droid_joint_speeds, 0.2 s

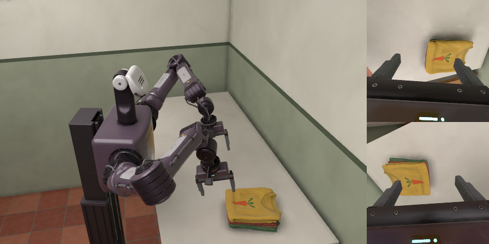R joints 137 47 -110 130 -71 23 84, 401 -125 252, 20 14 -97, -98 -1 -21, 105. L joints 139 51 -111 133 -72 23 85, 393 143 252, 22 -13 -97, 98 4 22, 105. Torso joints 681. Base. Camera 367 -1083 1087, -8 87 -49, 100 8 -2

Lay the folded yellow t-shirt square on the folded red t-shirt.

[0.13, 0.17, 0.06, 0.23, -0.06, 0.09, 0.09, 0.01, 0.10, 0.15, 0.08, 0.18, -0.08, 0.14, 0.06, 0.01, 0.007, 0.000, 0.000, 0.00]
